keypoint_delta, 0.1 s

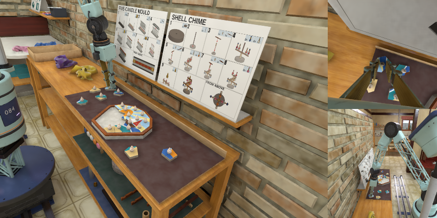R -290 476 1153, 10 99 12, 76 0 -64, 28. Base. Camera 522, 3 48 88, 100 -7 0

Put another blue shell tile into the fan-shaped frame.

R500500500521499482479500518 B500500500
